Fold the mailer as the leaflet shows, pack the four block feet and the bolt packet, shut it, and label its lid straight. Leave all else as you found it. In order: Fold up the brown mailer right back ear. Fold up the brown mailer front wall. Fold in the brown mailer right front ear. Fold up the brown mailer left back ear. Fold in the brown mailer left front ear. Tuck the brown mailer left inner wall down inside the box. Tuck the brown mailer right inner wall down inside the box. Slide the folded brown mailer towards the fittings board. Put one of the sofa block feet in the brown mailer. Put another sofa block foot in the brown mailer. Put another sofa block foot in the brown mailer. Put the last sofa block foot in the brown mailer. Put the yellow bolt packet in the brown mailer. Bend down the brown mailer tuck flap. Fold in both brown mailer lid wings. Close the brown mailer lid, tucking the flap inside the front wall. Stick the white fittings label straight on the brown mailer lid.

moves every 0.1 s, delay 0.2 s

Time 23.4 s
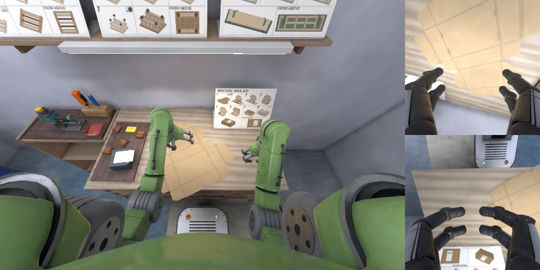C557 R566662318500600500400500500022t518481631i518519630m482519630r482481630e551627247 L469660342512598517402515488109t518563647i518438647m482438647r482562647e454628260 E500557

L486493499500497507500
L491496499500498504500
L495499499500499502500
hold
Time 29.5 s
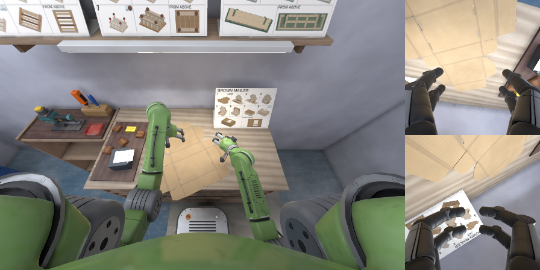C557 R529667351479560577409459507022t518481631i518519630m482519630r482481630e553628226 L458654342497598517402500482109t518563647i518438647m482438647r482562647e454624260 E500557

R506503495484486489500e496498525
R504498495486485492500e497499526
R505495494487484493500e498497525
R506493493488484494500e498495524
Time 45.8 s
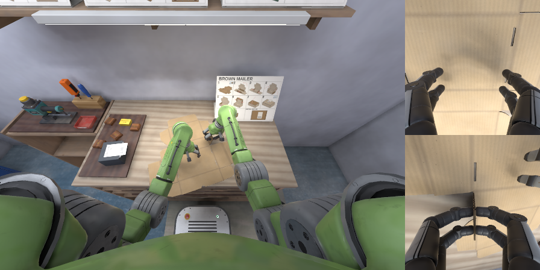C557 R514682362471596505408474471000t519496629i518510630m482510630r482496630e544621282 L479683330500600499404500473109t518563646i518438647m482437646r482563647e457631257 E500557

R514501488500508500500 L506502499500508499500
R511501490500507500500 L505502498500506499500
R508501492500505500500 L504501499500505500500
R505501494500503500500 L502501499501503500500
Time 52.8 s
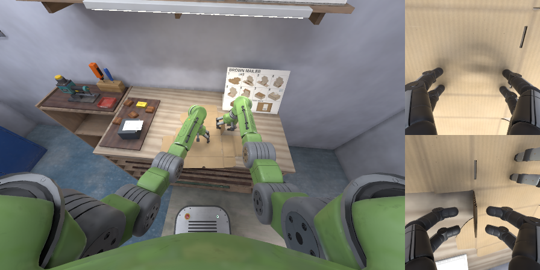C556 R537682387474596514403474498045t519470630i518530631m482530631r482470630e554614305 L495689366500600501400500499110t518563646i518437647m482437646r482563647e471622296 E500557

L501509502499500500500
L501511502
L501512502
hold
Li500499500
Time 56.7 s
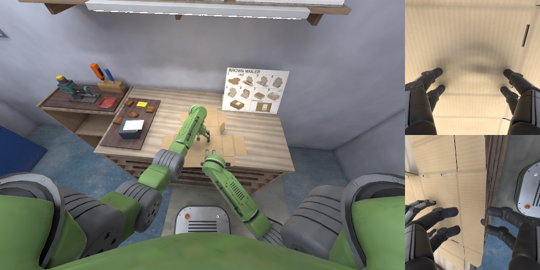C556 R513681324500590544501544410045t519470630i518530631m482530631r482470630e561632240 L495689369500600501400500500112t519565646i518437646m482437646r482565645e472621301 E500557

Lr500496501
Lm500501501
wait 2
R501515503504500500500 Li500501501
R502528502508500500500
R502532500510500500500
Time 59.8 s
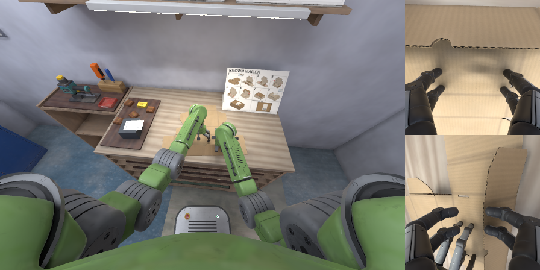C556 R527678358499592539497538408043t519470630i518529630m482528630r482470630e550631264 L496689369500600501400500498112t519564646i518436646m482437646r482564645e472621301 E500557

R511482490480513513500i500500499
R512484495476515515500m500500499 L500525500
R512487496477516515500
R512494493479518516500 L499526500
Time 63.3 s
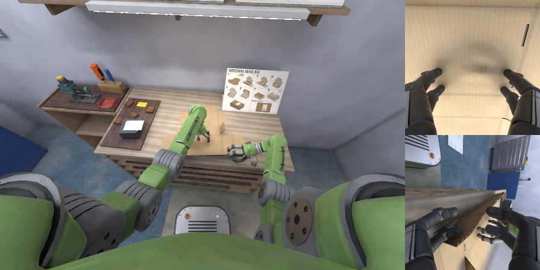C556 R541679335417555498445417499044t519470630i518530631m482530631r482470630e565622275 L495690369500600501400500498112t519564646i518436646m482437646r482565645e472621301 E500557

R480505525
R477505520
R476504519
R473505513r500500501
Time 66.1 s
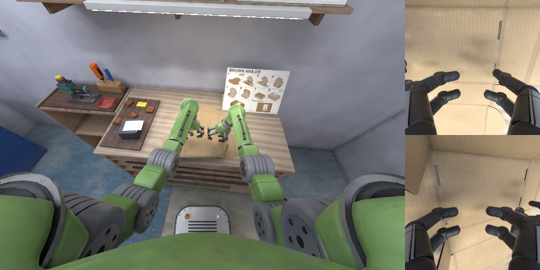C556 R521684366462592499408462499044t519470630i518530631m482530631r482470630e551616293 L487682370503600499400503498054t519542644i518471631m482472632r482529631e468619299 E500557

R500501501 L501501501t500491493i500505500m500506500r500495500
Lt500491497i500504500r500496500
R497505501500500492500 L489500506500500499500t500492499m500503500
R488510501500500478500 L465495515501500496500i500502500r500498500
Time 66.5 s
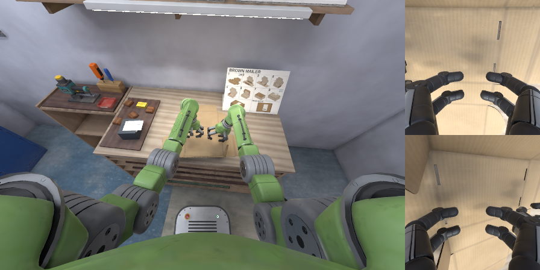C556 R521683365462593499407462499044t519470630i518530631m482530631r482470630e551616293 L487682369503600499400503498034t519528631i518478631m482479631r482522630e468619298 E500557

R479515502501500472500 L451495522501500494500t500496500
R475521505501500477500 L450504524500499493500t500500499i500502499m500503499r500498499
R481522505500500486500 L456513523500500493500t500493497i500513494m500513494r500487494
R493517504500499494500 L463518521501500493500t500498500i500500501m500499500r500500501
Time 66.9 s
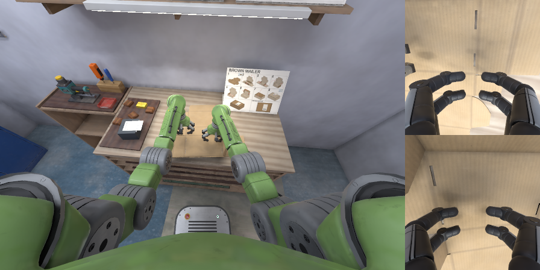C556 R515687365491600500400491498044t519470630i518530631m482530631r482470630e543615294 L471679375510600500401510498024t519521630i518481631m482481631r482519630e461618301 E500557

R501511502 L473517516501500494500i500497501m500497501
R502506501 L486511510501500497500i500494503r500506503
R501504501 L494506506501500499500t500501501i500497501m500497501
Lr500501500
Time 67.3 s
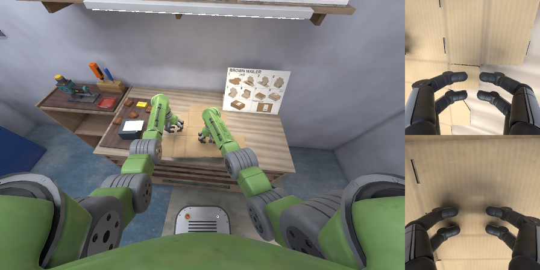C557 R513693365500600500400500498044t519470630i518530631m482530631r482470630e538615296 L457685381520598500402520498020t519518630i518483630m482483630r482517631e452615307 E500557

L500504503
hold
hold
R500505502
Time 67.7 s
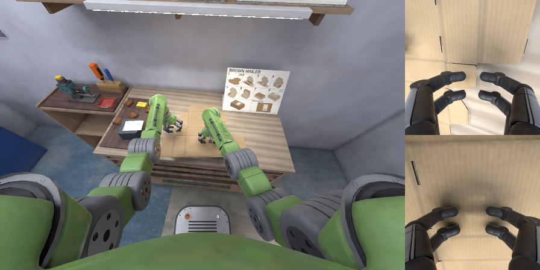C556 R513693366500600500400500498044t519470630i518530631m482530631r482470630e538615297 L456686382521598501402521498022t519519631i518481631m482481630r482519631e450614309 E500557

R500507502
R501508502
Rr500500501
hold
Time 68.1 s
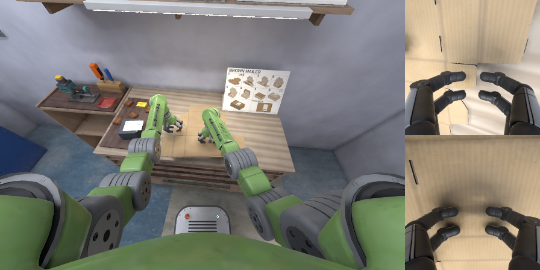C556 R512693366500600500400500498044t519470630i518529630m482530630r482470630e537615297 L456686382521598501402521498022t519519631i518481631m482481630r482519631e450614309 E500557

Ri500501501
hold
R501509501t500501501
R501512501
R501515501i500501502
R501516501m500500502r500500502
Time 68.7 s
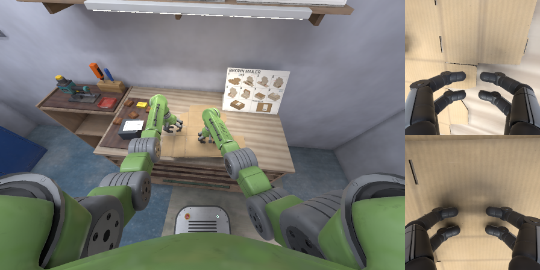C556 R512693366500600501400500498044t519470630i518530630m482530630r482470630e537615298 L456686383521598501402521498022t519519631i518481631m482481630r482519631e450614309 E500557

R501517501
hold
hold
R501518501i500502503m500501502 L501512507499499500500
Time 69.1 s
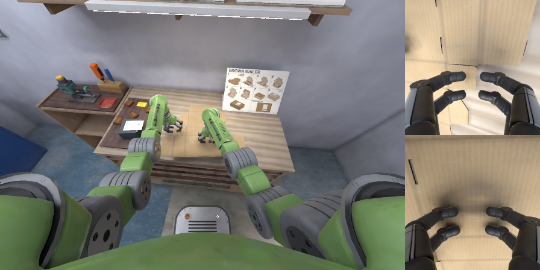C556 R512694368500600501400500497044t519470630i518530629m482530630r482470630e537615300 L456686383521598501402521498022t519519631i518481631m482481630r482519631e450614311 E500557

R501519501t500501502 L502520508
Rm500501503r500500503 L502524509
Rt499501502i500502504 L503522509499500499500
L509515509499500495500
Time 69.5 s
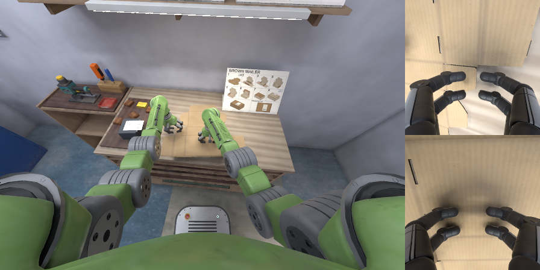C556 R512694368500600501400500497044t519470630i518530629m482530630r482470630e537615300 L456689384521598501402521498022t519519631i518481631m482481630r482519631e450614313 E500557

R501519501499501500500 L513508509500500491500
Rt500500502i500503504 L509505508500499490500
R501518501m500502503r500501503 L505505507500500489500
Ri500504504 L504506507501500489500t500497499r500497499
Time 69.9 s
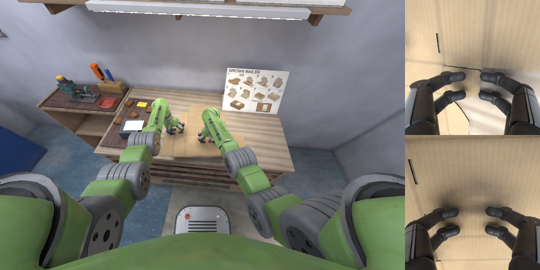C556 R512694368500600502400500498042t518471630i518529630m482529630r482470630e537615300 L459693385527596501404527498023t519520631i518481631m482481630r482520631e449611316 E500557

Rt500500502 L503506507502500488500t500496499
Ri500505504m500503503 L503505506504500486500t500495499r500496498
L503504505506500485500
Rt501500502i500505504m500504502 L504502505507501485500t499495499r500496498
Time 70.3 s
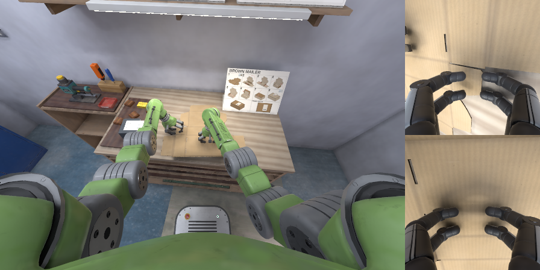C556 R513693368500600502400500498042t518470631i518529630m482529631r482470631e538615300 L460691385541591503409541498025t519522631i518481631m482481630r482522632e446611316 E500557

L505499504508502484500r500497499
Ri500506504r500501502 L507495505509502484500t500494499r500500501
Rt500499502 L509492505508501485500t500494500r500501501
Rm500505502 L512491504504501489500t500494500
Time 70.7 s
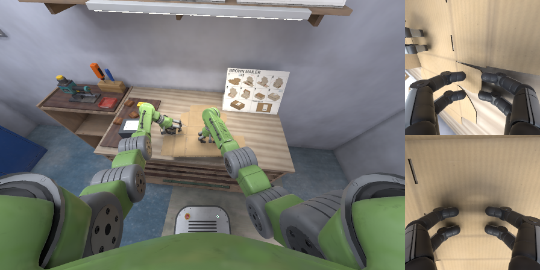C556 R513693368500600502400500498042t519471631i518529630m482529631r482470631e538615300 L460688385559580511419559505024t518521630i518481631m482481630r482518630e441615311 E500557

R501519499i500507504 L515491504500501493500t500495502r500501500
L519491504497500498500t500498503
Ri500507504m500505502 L521493503496499501500t500501504
Ri500507504 L523501503495499503500t500504505
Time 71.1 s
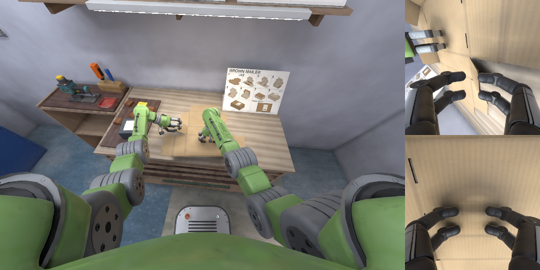C556 R513693368500600502400500498042t519471631i518529630m482529631r482470631e538615300 L463680385570570515429569512017t518514627i518481631m482481630r482518631e440617308 E500557

L525508502495499504500t500506506
Rt500497502i500507504r500499502 L530510502496500503500t500510508
L534504506499500503500t500506503
Rt499497501 L535507506499499507500
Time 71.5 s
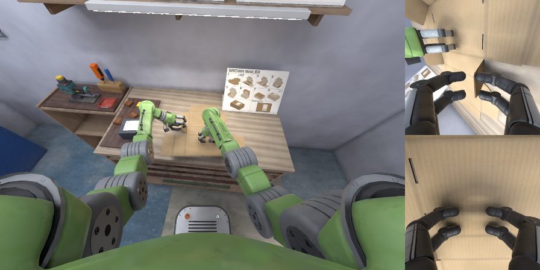C556 R512693368500600502400500498042t519472631i518530630m482530631r482471631e537615300 L471678384567574511426567506018t518515631i518481631m482481630r482519631e444617307 E500557

Rt499496501 L533514505498498511500
Rm500505502r500498501 L530522506497498513500t501500499
Ri500508504r500498502 L526526506497499514500
Rt500497502 L516519506499499509500t500499498
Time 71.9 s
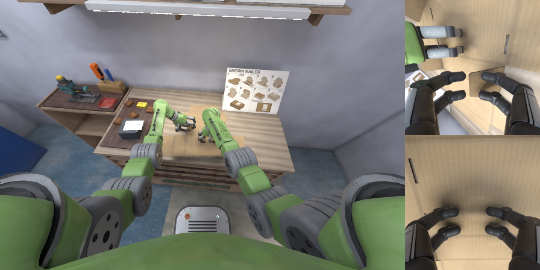C556 R512693368500600502400500498043t518471630i518530630m482530630r482471630e537615300 L485680384558581510419558504024t518521634i518481631m482481630r482519631e453618306 E500557

R501519499 L506510506500499503500
Ri500508505 Lt500499499
Lt500499499
Rt501497503i500509505
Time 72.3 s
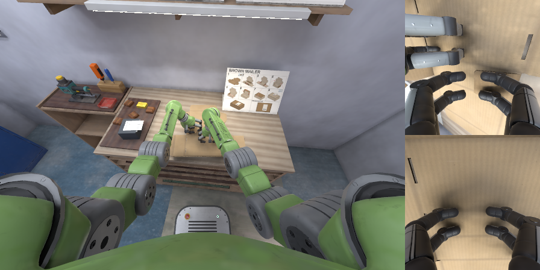C556 R512693368499600502400500498043t518470630i518529630m482530630r482470630e537615300 L491686385547588509412547502023t519520631i518481631m482481630r482519631e458617308 E500557

Rm500506503r500498503 L501505505
hold
L494498507500500501500t500495500i500505500m500505500r500495500
Rr500497503 L483487511501500502500
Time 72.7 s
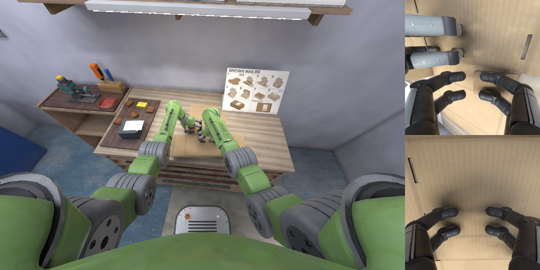C556 R512693368500600502400500498043t519470630i518530630m482530630r482470630e537615300 L492686385547588509412547502022t519519630i518481631m482481630r482519631e459617308 E500557

Ri500509506 L472486516502500504500i500505500r500495500
Rt500497503 L464495522502500505500t500497500i500505500m500505500r500495500
Ri500510506 L468503522501500506500i500501500m500505500r500495500
L482508516500500506500t500502500i500500499m500505500r500495500
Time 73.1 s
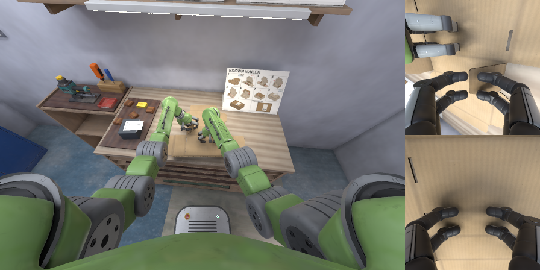C556 R512693368500600502400500498043t519470630i518530630m482530630r482470630e537615300 L484681387544589511410544503013t519514630i518485631m482485630r482515631e456616308 E500557

L493508512500499506500i500498500m500505500r500495500
L496507511500499505500m500505500r500495500
L496507511500499505500m500505500r500495500
Rt499497503m500505503r500496503 L495508511501499505500t500495498i500506497m500505497r500495497
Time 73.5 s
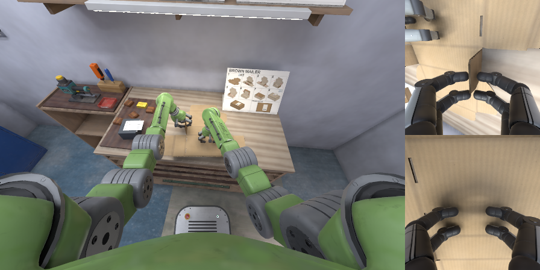C556 R512693368500600501400500498043t519470631i518529630m482530631r482470631e537615300 L474681392537592512407537503013t519515630i518486630m482491630r482509631e454612313 E500557

Ri500511506 L495509510501499505500t500487494i500517491m500514490r500485490
L494507511500499505500t500495501i500504501m500503500r500498500
Ri500511505 L496506510500500504500t500497503i500502503m500502501
Rt500497502i500512505r500496502 L499506509500500502500t500497499i500505498m500509495r500491495
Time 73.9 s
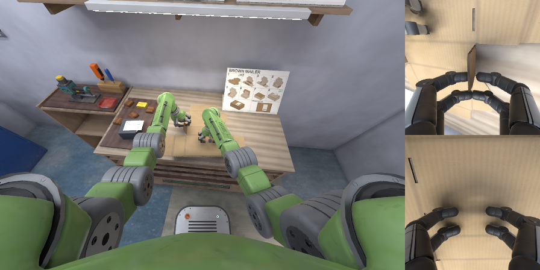C556 R512693368500600501400500498043t518470631i518529630m482530631r482470631e537615300 L471682394530594514405530502003t519510628i518492628m482494630r482506630e455611314 E500557

Lt500490492i500516488m500519486r500481485
Lt500485487i500523480m500525478r500474477
Lt500486489
Lt499485489i500524481m500526479r500473478
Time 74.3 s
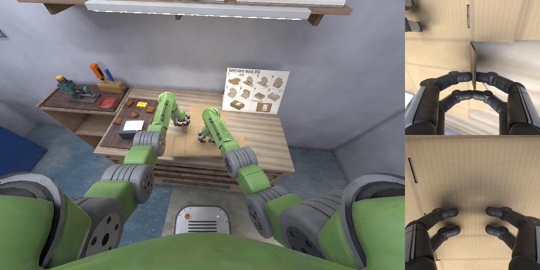C556 R512693368499600501400500498043t518470631i518529630m482530631r482470631e537615300 L470683395526595514404526502000t519508629i518493629m482495630r482505631e455610315 E500557

Ri500513505
Rm500505502 L500504506
Rr500495502 L501503505501502500500
Rt501497502 L503501502502502501500
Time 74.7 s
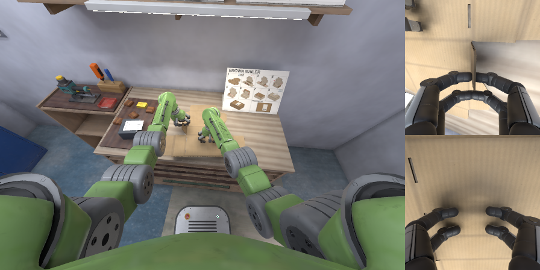C556 R512693368499600501400499498043t518470631i518529630m482530631r482470631e537615300 L470683395526595514404526501000t518507629i518493629m482495630r482505630e455610315 E500557

L504497497505501504500
L504493491508500506500
Ri500513505 L505491483512499508500
Rt500498503r500496503 L505492479514498509500
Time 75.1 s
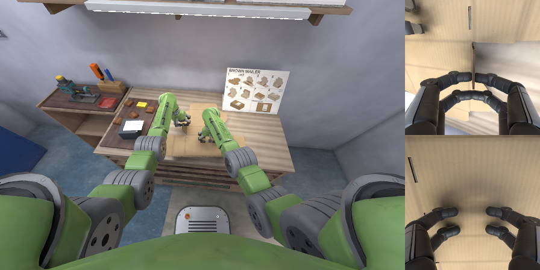C556 R512693368499600501400499498044t519470630i518530630m482530631r482470630e537615299 L471681394524595518403524503000t517507629i518493629m482495630r482505630e456615309 E500557

Ri500513505m500504503 L505496481512498507500e502531447
L504500484509499505500
Ri500513505 L503502486508499505500
Rm500503502 L504505484509498505500
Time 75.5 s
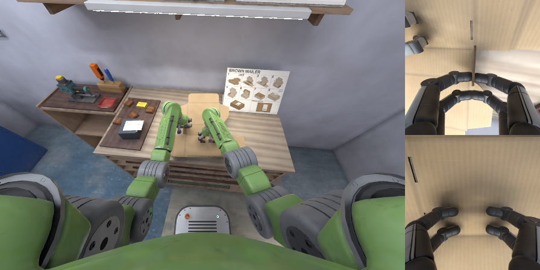C556 R512693368499600501400499497044t519470631i518530630m482531631r482470630e537615300 L472676386513592538401512504000t517507629i518493630m482495630r482505630e459628290 E500557

L504508478512497505500
Rt499497502 L504512475514498504500
L503515479513498503500t502485488i499524479
L502515485510499502500
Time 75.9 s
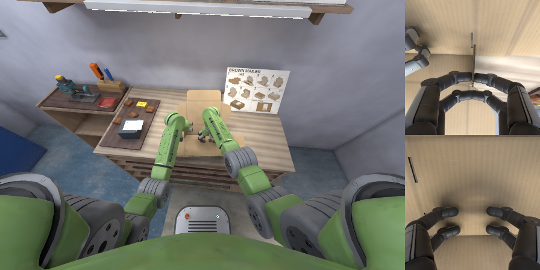C556 R512692368499600501400499497044t519470631i518530630m482531631r482470630e537615299 L473674378505585553400505502000t517507629i518493630m482495630r482505630e459635273 E500557

Rm500502503r500495503 L501514491507500501500
Rm500502503 L501511495504500501500
R501520498m500502502
Rt500498503
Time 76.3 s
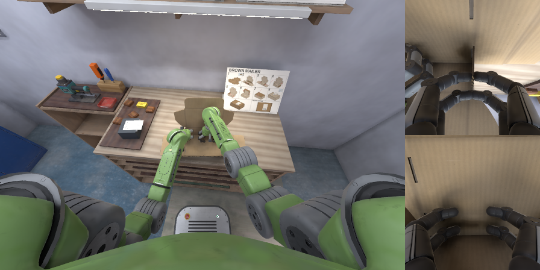C556 R512692368499600502400499498044t518470631i518530630m482531631r482470630e537615300 L474677371502575567400501501000t520507629i518493629m482495630r482505630e457639259 E500557

Rm500502502
hold
Ri500512506 L500508501
L500510501
Rt501498503m500501502 L501512501
hold
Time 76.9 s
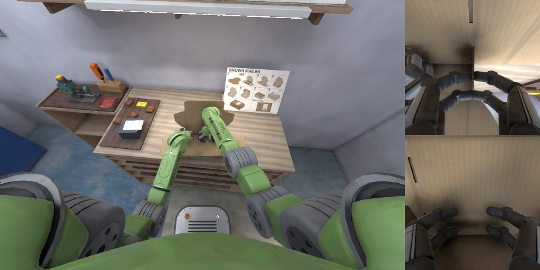C556 R512692368499600502400499498045t518470631i518531630m482531631r482470631e537615300 L474678370501573568400501501000t520507629i518493629m482495630r482505630e457640257 E500557

L500512502t498485489
Rt500498502i500512505 L500512502
Rm500501501
L501513502
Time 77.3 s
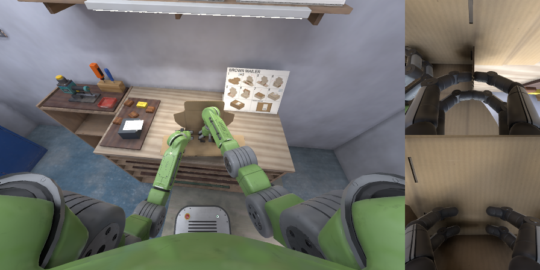C556 R512692369499600502400499497044t519470631i518530631m482530631r482470631e537615301 L474678371501573569400501501000t519507629i518493629m482495630r482505630e456640257 E500557

R504513498498501500500r500496502 L501514502
R510494497498501502500t500499502 L501516502
R515474497498501503500t500499501 L501518502i500523482r500474479
R515458500499501504500t500501499i500499499m500499499r500501499 L501520501
R519460498499499503500t500501498i500491496r500503498
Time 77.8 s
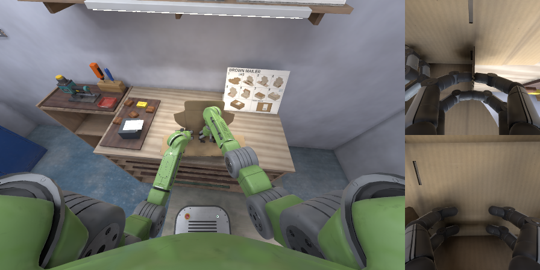C556 R514691367498600500400498498054t519468633i518538634m482531632r482467632e539615299 L474678370501573569400501501000t518508629i518493629m482495630r482504630e457640256 E500557

R529474493499494499500t500501498i500490496 L500520501
R537487489499491497500i500493497r500502499 L500521502
R539494487498490496500
R534497489498492496500i500498499r500501500
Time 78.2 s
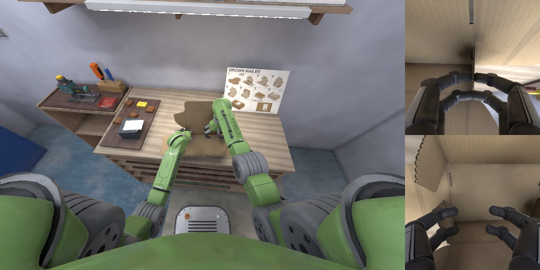C556 R523674364495600500400495495048t519470631i518534632m482530631r482469631e544612293 L474678370501572569400501501000t518508629i518493629m482495629r482505630e456640257 E500557

R522500495499495497500 L500522502
R511502499499497498500
R504504502
hold
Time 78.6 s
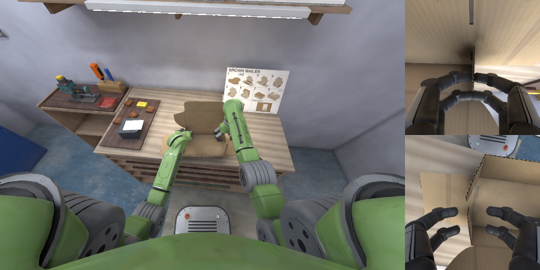C556 R536670359500600500401500484045t519470630i518530631m482530631r482470631e548613287 L474678371501572569400501501000t518508629i518493629m482495629r482505630e456640257 E500557

hold
hold
R505521505500502501500t500506500i500496500m500495500r500505500
R508537505501504501500i500495500
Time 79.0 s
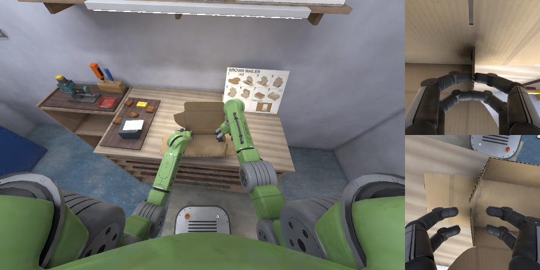C556 R537670358501600499402500483044t519470630i518530630m482530631r482470631e548613287 L474678371501572569400501501000t518508629i518493629m482495629r482505629e456640257 E500557

R506539505i500495500m500495500r500505500
R502532505t500502500i500495500m500495500r500505500
R501521504i500495500m500495500r500505500
Rt500502500i500495500m500495500r500505500
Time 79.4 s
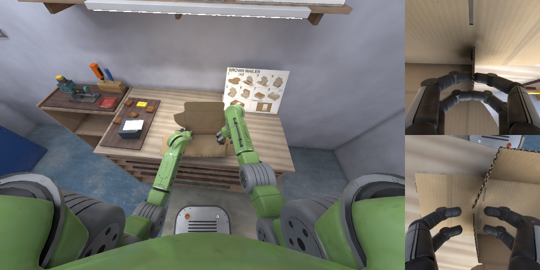C556 R539681358500600500401500486035t519475630i518526630m482526631r482474631e549617287 L474678371501572569400501501000t518508629i518493629m482495629r482505629e456640257 E500557

Rt500503500i500495500m500495500r500505500
Rt500503500i500495500m500495500r500505500
Rt500503500i500495500m500495500r500505500
Rt500504500i500495500m500495500r500505500
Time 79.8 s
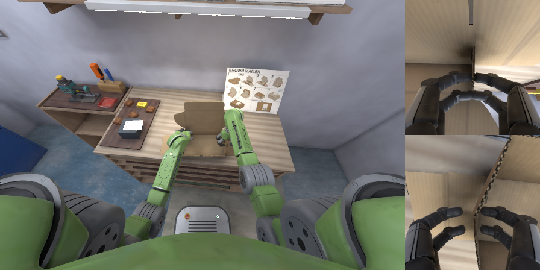C556 R539685358500600500401500486027t519477631i518520630m482520631r482480631e549618287 L474678371501572569400501501000t518508629i518493629m482495629r482505629e456640257 E500557

Rt500504500i500495500m500495500r500505500
R500505504t500504500i500495500m500495500r500505500
R497505504500503500500t500504500i500495500m500494500r500505500
R493504504500505500500t500504500i500495500m500494500r500505500
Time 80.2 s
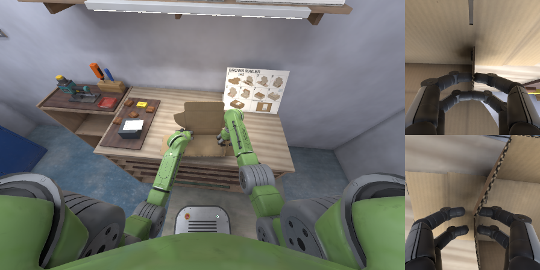C556 R539685358500600500401500486016t519482631i518514630m482514631r482486631e549619286 L474678371501572569400501501000t518508629i518493629m482495629r482505629e456640257 E500557

R492504505499505500500t500504500i500495500m500494500r500505500
R492504505499505500500t500505500i500495500m500495500r500505500
R492505505500506500500t500505500i500495500m500499499r500500499
R493505504500505500500t500505500m500500499r500500499
